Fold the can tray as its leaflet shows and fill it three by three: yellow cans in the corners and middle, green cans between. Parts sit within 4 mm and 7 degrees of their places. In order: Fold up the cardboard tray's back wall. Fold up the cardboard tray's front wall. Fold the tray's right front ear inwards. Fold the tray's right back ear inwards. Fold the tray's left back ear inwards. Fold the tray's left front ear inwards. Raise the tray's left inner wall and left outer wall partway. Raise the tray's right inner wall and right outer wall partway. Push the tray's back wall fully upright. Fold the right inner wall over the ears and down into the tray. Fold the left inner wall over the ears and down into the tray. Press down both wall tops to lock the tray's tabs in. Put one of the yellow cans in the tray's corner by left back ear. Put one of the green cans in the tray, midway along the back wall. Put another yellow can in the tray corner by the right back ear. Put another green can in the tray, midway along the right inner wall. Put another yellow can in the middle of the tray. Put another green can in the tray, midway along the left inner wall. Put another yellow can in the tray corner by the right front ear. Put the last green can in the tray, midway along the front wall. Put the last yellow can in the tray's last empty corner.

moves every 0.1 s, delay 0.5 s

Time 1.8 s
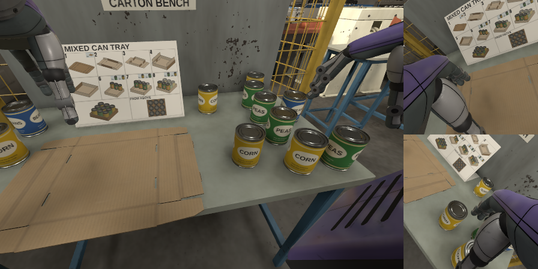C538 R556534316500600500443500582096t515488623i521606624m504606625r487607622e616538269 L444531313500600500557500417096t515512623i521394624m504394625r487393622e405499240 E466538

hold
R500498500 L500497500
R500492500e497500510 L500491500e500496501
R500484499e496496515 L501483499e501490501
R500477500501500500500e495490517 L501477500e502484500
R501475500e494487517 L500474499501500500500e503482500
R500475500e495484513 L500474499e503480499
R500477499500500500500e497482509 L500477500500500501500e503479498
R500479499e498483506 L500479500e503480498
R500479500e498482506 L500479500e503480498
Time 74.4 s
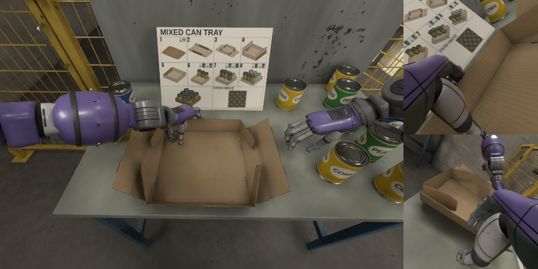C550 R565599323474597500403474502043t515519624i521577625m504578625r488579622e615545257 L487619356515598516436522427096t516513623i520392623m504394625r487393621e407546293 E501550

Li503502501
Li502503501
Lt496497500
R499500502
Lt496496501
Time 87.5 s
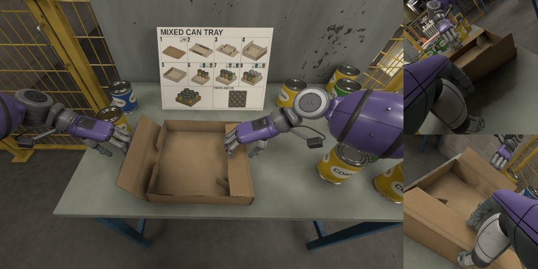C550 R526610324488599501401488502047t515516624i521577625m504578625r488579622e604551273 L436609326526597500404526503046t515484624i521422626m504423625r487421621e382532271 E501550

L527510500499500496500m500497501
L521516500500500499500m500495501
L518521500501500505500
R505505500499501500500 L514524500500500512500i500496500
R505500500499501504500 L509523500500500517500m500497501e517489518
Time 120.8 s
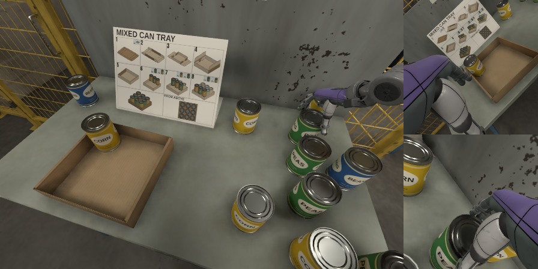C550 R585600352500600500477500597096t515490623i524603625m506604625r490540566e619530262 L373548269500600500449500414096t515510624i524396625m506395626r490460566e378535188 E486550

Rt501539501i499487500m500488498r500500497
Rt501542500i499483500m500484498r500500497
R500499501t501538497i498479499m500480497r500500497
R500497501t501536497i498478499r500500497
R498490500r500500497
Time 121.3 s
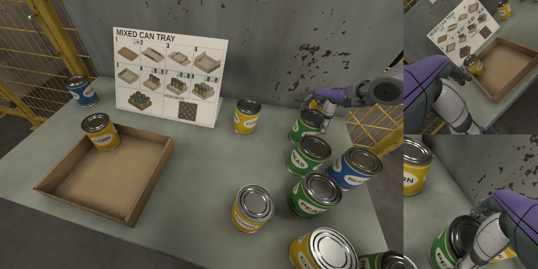C550 R585600352500600500477500597082t515494625i524591626m506591625r490540566e619530262 L373548268500600500449500414096t515510624i524396625m506395626r490460566e378535188 E486550

R494478500r500501497
R485468499
R473462497r500501497
R463461496
R459461497
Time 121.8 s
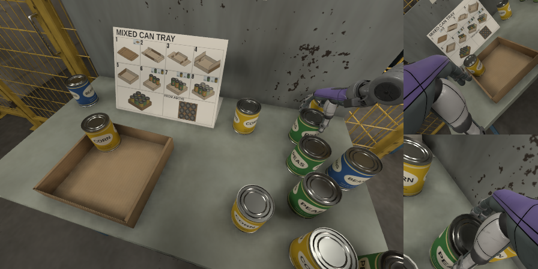C550 R585600352500600500477500597074t515502626i524591626m507592625r490541561e619530262 L373548268500600500449500414096t515510624i524396625m506395626r490460566e377535188 E486550

R459463497r500501499
R460463496
R460465496
R458466496
R455469496e485494531
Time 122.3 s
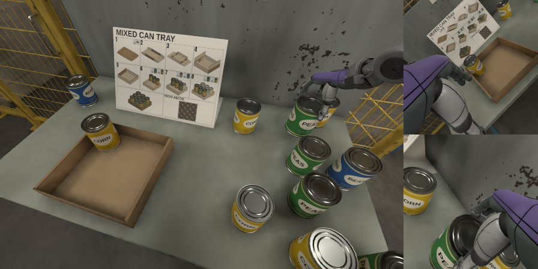C550 R572582350500600500478500597075t514501626i524591626m507592625r490542556e618529264 L373548268500600500449500414096t515510624i524396625m506395626r490460566e377535188 E486550

R454473496
R452477495
R450483495
R449488495
R449492495
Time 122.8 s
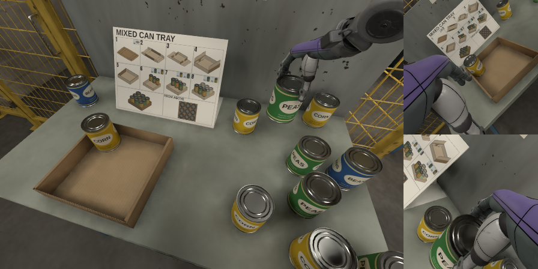C550 R550564348500600500478500597075t514501626i524591626m507592625r490543556e612528279 L373548268500600500449500414096t515510624i524396625m506395626r490460566e377535188 E486550

R448496495e462493532
R447498495e459493530
R447498495e457493527
R448499494e455494524
R447499494e453495521
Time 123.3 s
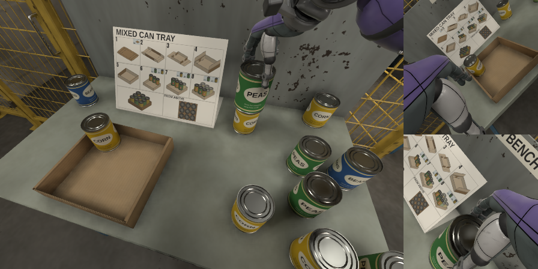C550 R523555346500600500477500597075t514501626i524591626m507592625r490543556e595525298 L373548268500600500449500414096t515510624i524396625m506395626r490460566e377535188 E486550

R447503494e452496517
R448506495e453498513
R449511495e452502510
R450516495t502535498m499480498e453506507
R452518495e455508504
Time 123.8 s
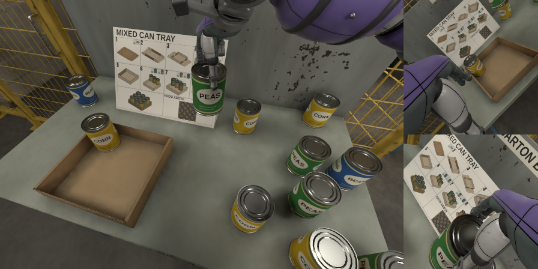C550 R494555343500600500478500597075t514501626i524591626m507592625r490543556e571522312 L373548268500600500449500414096t515510624i524396625m506395626r490460566e378535188 E486550

R455522495e457510501
R457526495e459513498
R457526496e459513495
R459528496e461514493
R465524496e466512492
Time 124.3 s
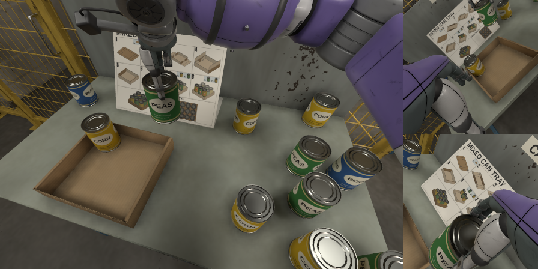C550 R466561340500600500477500597075t515501626i524591626m506591625r490543556e544524317 L373549269500600500449500414096t515510624i524396625m506395626r490460566e378536188 E486550

R473518497e474509493
R483510499e484506495
R494504500e494503498
Rt499535498m501481497e500499500
hold
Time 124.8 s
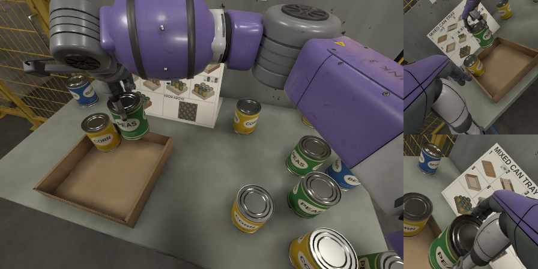C550 R442577338501600500477501597075t515501626i524591626m506591626r490543556e522531314 L373549269500600500449500414096t515510624i524396625m506395626r490460566e378535188 E486550

hold
R499504501
R498511503
R498518503
R499521502
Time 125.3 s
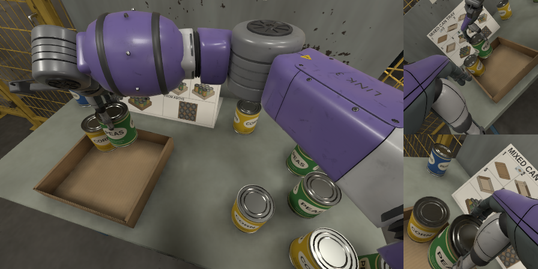C550 R436581337500600500477500597075t515501626i524590626m506591626r490543556e518533313 L373548268500600500449500414096t515510624i524396625m506395626r490460566e378535188 E486550

R499522503
R499521504
R499517502e498507498
R500514501e499505499
R500510500t502535498i497479499e499504499
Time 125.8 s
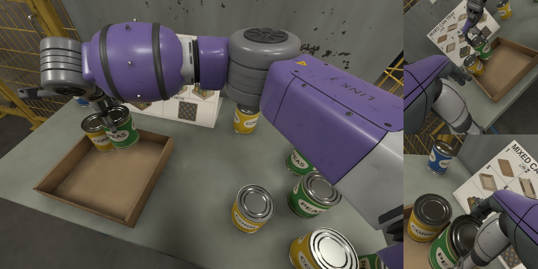C550 R435587338500600500477500597075t514501626i524590626m507591626r490543556e517537312 L373548268500600500449500414096t515510624i524396625m506395626r490460566e378535188 E486550

R500506499e499504499
R500501499e500501499
R500500500
hold
hold
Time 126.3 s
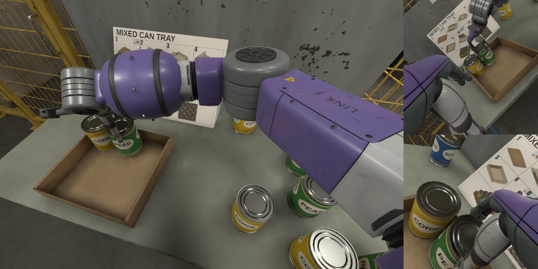C550 R435598340500600500477500597075t514501626i524590626m507591626r490543556e516542311 L373548268500600500449500414096t515510624i524396625m506395626r490460566e378535188 E486550

R501501500t502527500i498485500m500486499
R501500500t501509501i499495500m500495500
R500499500t500499500i500501500m500501500
R501496500i500501500m500501500
R505485501t499499500i500502500m500502500
R512475504t499499500i500502500m500502500
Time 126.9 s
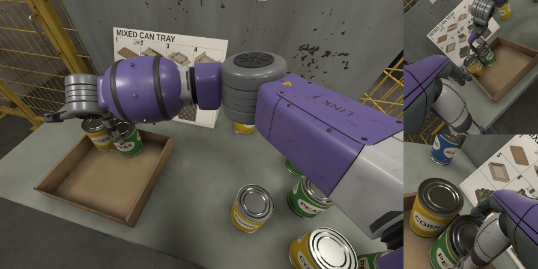C550 R435600340500600500477500597075t514500625i524590626m507591626r490543556e516543311 L373549269500600500449500414096t515510624i524396625m506395626r490460566e378535188 E486550

R528475507t500495499i500507500m500507500r500499502e528484511
R542480510t501493499i500508501m500511500r500499505e542486513
R551486513r500499505e551491511
R554490514i500504499r500499506e553494507
R555493514r500499505e554495503
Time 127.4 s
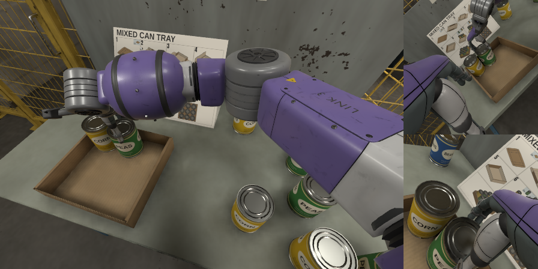C550 R437594341500600500477500597081t514497625i524593626m507593626r490543556e519540313 L373549269500600500449500414096t515510624i524396625m506395626r490460566e378535188 E486550

R553495513r500499504e552496499
R554496514i500503499e551496495
R554496514e550497491
R553499513e548498488
R555501514e548499485
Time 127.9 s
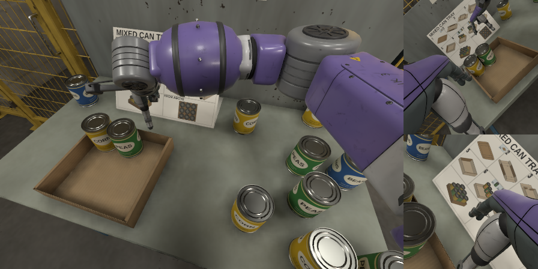C550 R463586347500600501477499597096t515490624i524601626m507604626r490541564e545535318 L373549269500600500449500414096t515510624i524396625m506395626r490460566e378535188 E486550

R553501514e544499482
R553502513e541499480
R554503514e539499478
R553505513e535500477
R552505513e532499476
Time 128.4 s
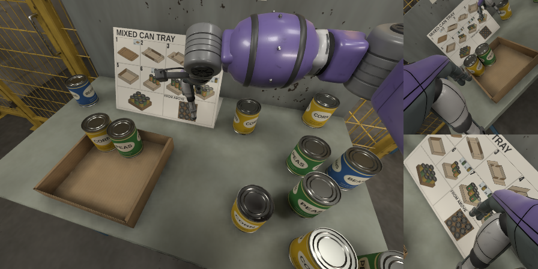C550 R493585355500600500477500597096t515490623i524602626m507604626r490540566e573533312 L373548268500600500449500414096t515510624i524396625m506395626r490460566e378535188 E486550

R549506512e526500478
R541506511e520500482
R528504508
R515503504
hold
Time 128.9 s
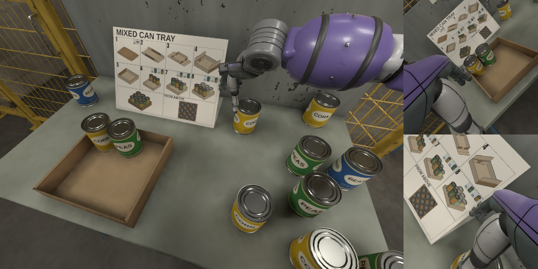C550 R522587362500600500477500597096t515490623i524602626m507604626r490540566e593533300 L373548269500600500449500414096t515510624i524396625m506395626r490460566e377535188 E486550

hold
hold
hold
R500513501
R501525501
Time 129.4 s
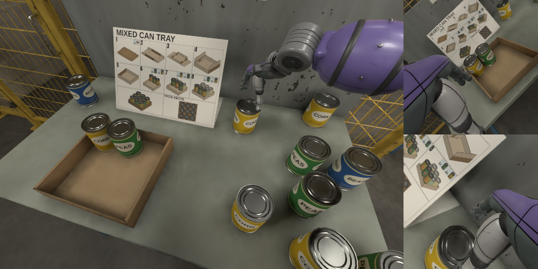C550 R536589366500600500477500597096t515490623i524602626m507604626r490540566e600533294 L373549269500600500449500414096t515510624i524396625m506395626r490460566e378535188 E486550

R501527500
R500521500
R500512500
R500504500
hold
hold
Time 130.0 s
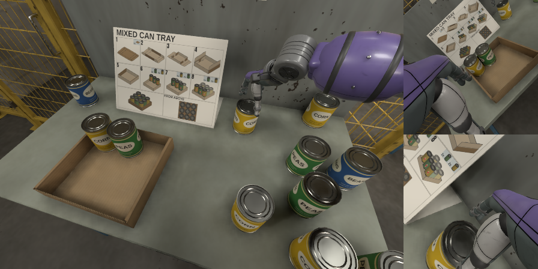C550 R536597366500600500477500597096t515490623i524602626m507604626r490540566e599536294 L373549269500600500449500414096t515510624i524396625m506395626r490460566e378535188 E486550

Rt500509501i500497500m500495500
Rt500514501i500491500m500490500
Rt500513500i500492499m500489499
Rt500499500i500495498m500489500
Ri500506499m500488500
Rt501518500i499496501m500495500r500500499
Rt502537498i499487502m499489499r500500497
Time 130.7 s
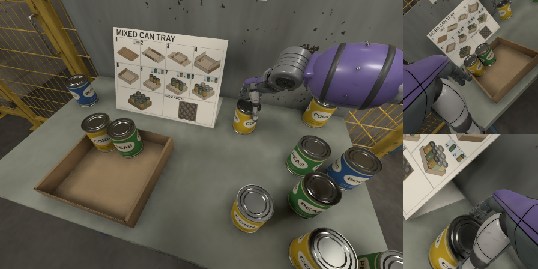C550 R536600366500600500477500597089t515495624i524598627m507601626r490540566e599538295 L373549269500600500449500414096t515510624i524396625m506395626r490460566e378535188 E486550

Rt502548493i499479501m499483497
R500498500t501542493i499480500m500477496r500500497
R500497501r500500497
R498490500
R493479497r500501497
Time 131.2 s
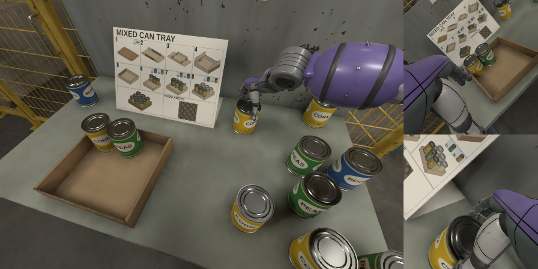C550 R536600366500600500477500597077t516501625i523593626m507592625r490540565e599538295 L373549269500600500449500414096t515510624i524396625m506395626r490460566e378535188 E486550

R483472493
R469470486e490490511
R458472482r500501498e482490517
R454476480e478492519
R453481480e475494520
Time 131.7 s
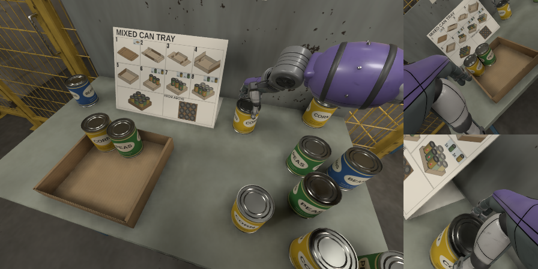C550 R535598365500600500477500597074t515503625i524593626m506593625r490540560e599536295 L373549269500600500449500414096t515510624i524396625m506395626r490460566e377535188 E486550

R453486479r500501499e470496521
R451488479e466497522
R452492480e464498520
R453496479e460499519
R451496479e457498517
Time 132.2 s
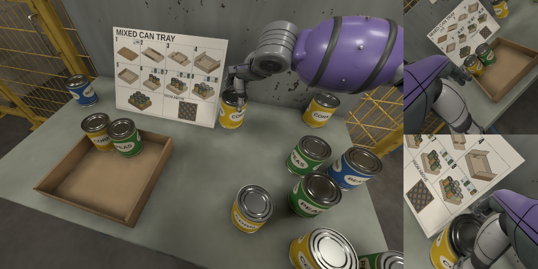C550 R516584357500600500478500597074t515503625i524592626m507593625r490542557e590533303 L373548269500600500449500414096t515510624i524396625m506395626r490460566e378535188 E486550

R451499478e454500515
R452497480e454500512
R453499479e452501509
R453498479e451500505
R459497482e457499502
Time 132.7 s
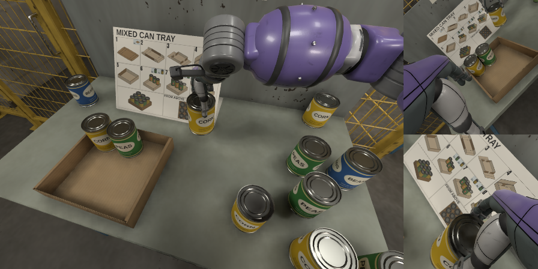C550 R490581346500600500478500597074t515503625i524592626m507593625r490543556e568532314 L373548268500600500449500414096t515510624i524396625m506395626r490460566e377535188 E486550

R467498485t503541493i498481500e466499500
R480499491e480500499
Re491499499
hold
R501498500
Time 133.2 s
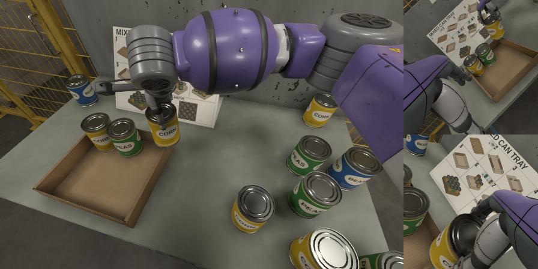C550 R464581334500600500477500597074t515503625i524592626m507593625r490543556e543532318 L373548269500600500449500414096t515510624i524396625m506395626r490460566e378535188 E486550

hold
hold
R497504500
R494511501
R495517501
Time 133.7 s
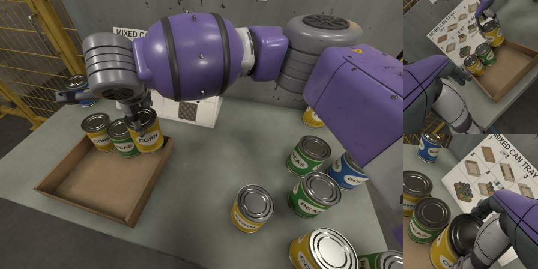C550 R457581331500600500478500597074t516503625i524593626m506593625r490543556e538532317 L373549269500600500449500414096t515510624i524396625m506395626r490460566e378535188 E486550

R498521501
R501523502
R502522503e501510499
R501520502e501508499
R500515501e500507499
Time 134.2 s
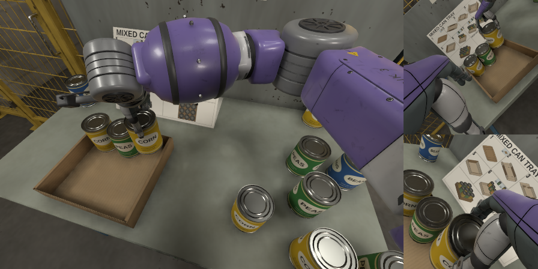C550 R455584332500600500477500597074t516503625i524593626m506593625r490543556e536535317 L373549269500600500449500414096t515510624i524396625m506395626r490460566e378535188 E486550

R500509500e500505499
R500506500e500503500
hold
R500500499
hold
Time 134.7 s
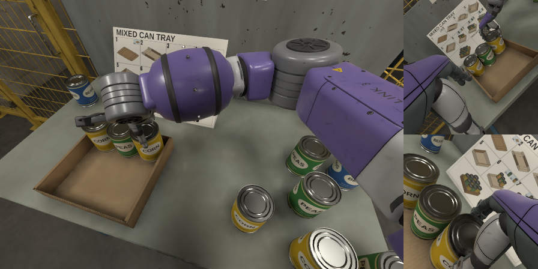C550 R455597333500600500477500597074t516503625i524593626m506593625r490543556e536541316 L373549269500600500449500414096t515510624i524396625m506395626r490460566e378535188 E486550

hold
Rt500521499i499490500m500488499
Rt500499500i500499500m500499500
R500499500i500501500m500501500
R500496500t500499500i500501500m500501500
R501485499t500499500i500502500m500502500
R505476499t500498500i500503500m500502500
R521476498500497500500t500491499i500505500m500508500r500499504
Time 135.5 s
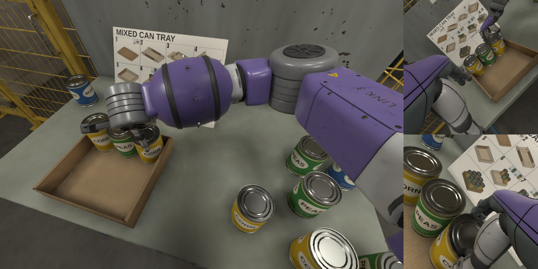C550 R455599333500600500477500597076t515502624i524593626m506593625r490543556e536542316 L373548268500600500449500414096t515510624i524396625m506395626r490460566e378535188 E486550

R538483497500495500500t500489499i500506500m500510500r500498506e541487502
R548490497500494500500t500492499i500507499m500506500r500498507e552489498
R551497496499494500500r500499505e556495493
R552500495499494500500i500501500r500499503e558497488
R552501495500493499500r500500502
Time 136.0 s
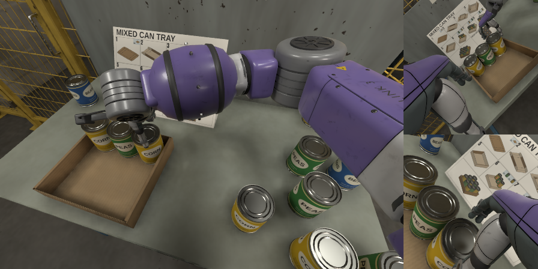C550 R459591332500600500476500597086t515497624i524598626m506598625r490543557e541538317 L373548268500600500449500414096t515510624i524396625m506395626r490460566e378535188 E486550

R552500496500493499500t500501500
R552500496499494500500
R554500496499493500500
R554500495500493499500e555493459
R552500495500494499500e549491456
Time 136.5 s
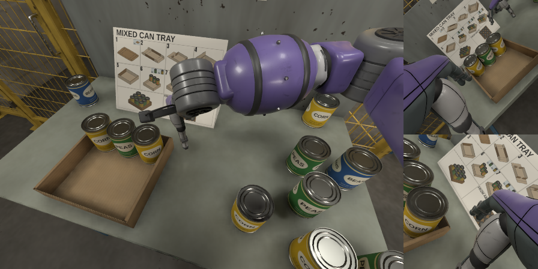C550 R487589330500600501464499593096t515489623i524604625m506605625r490540565e572535312 L373549269500600500449500414096t515510624i524396625m506395626r490460566e378535188 E486550

R551500496499494500500
R552500496499493500500
R553500496500493500500
R554500495500494500500
R553500495500494500500
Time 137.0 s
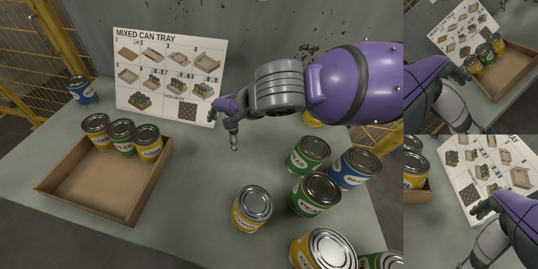C550 R515589328500600501453499588096t515490623i524604625m506605625r490541566e602532292 L373549269500600500449500414096t515510624i524396625m506395626r490460566e377535188 E486550

R553500496500493500500
R552500496499493499500
R552500496499493499500e507499460
R547500497500494500500
R538500497500495500500
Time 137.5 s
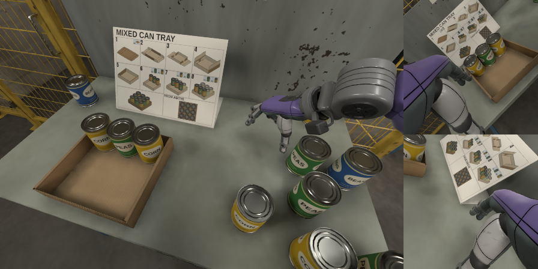C550 R544589325499600500442499581096t515490623i524604625m506605625r490541566e619530262 L373548268500600500449500414096t515510624i524396625m506395626r490460566e377535188 E486550

R528501497500496499500
R515500499
R505500500
hold
R500500500500500500500
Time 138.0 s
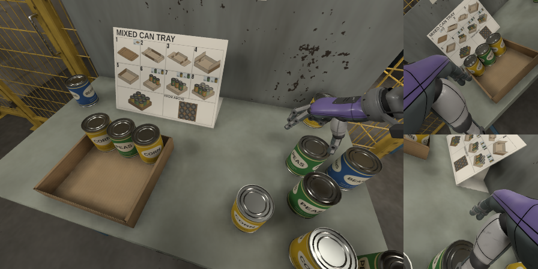C550 R570589323499600500433500574096t515490623i524604625m506605625r490541566e622529242 L373549269500600500449500414096t515510624i524396625m506395626r490460566e377535188 E486550

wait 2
R500513500
R500526500
R500527500
R500521500
R500512500
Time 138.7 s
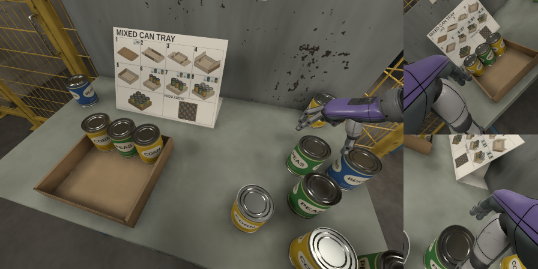C550 R574589323500600500432500573096t515490623i524604625m506605625r490541566e622529240 L373549269500600500449500414096t515510624i524396625m506395626r490460566e378535188 E486550

hold
hold
Rt500507501i500496501m500497500
Rt500513501i500491501m500492500
Rt499515501i500488500m500488500
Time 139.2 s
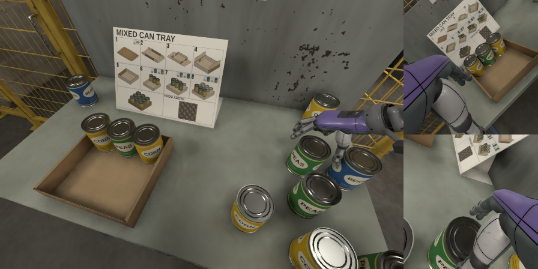C550 R574600323500600500432500573096t515490623i524604625m506605625r490541566e622529243 L373549269500600500449500414096t515510624i524396625m506395626r490460566e378535188 E486550

Rt499513500i500490499m500488500
Rt500499500i500495500m500488500
Rt500510501i500497501m500497500
Rt501527499i499490501m500491499r500500498
Rt502544494i499483500m500485498r500500497
Rt503546492i498480500m500481497r500500497
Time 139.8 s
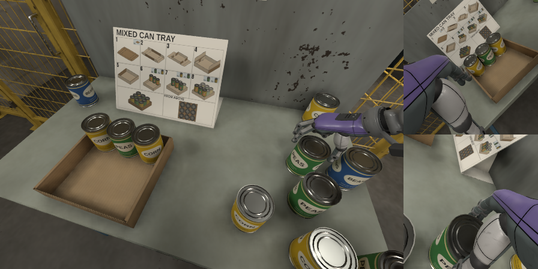C550 R574600323500600500432500573078t515501624i524594625m506595625r490541566e622529243 L373549269500600500449500414096t515510624i524396625m506395626r490460566e377535188 E486550

R500498500i498479500m500480497r500500497
R499494500r500500497
R496484500
R491472500t503543492i498478499m500479497r500501497e500502496
R479462498e499503501
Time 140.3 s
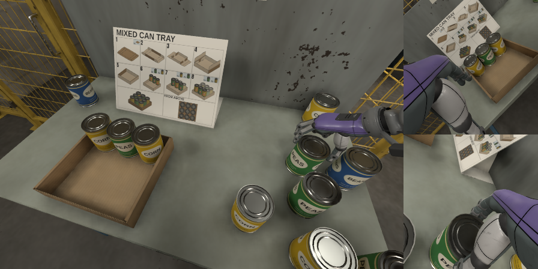C550 R574600323500600500432500573075t515503624i524593626m506593625r490541563e622529243 L373549269500600500449500414096t515510624i524396625m506395626r490460566e377535188 E486550

R468457497
R462457496i498478500r500501498
R461458497
R460459497
R460462497
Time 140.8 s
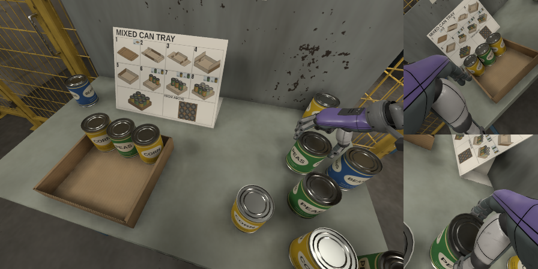C550 R571592323500600500432500573074t515504625i524593625m506593625r490541559e622529242 L373548269500600500449500414096t515510624i524396625m506395626r490460566e377535188 E486550

R458464496
R455468496
R452474496
R448479496e478490554
R447485495e471487553
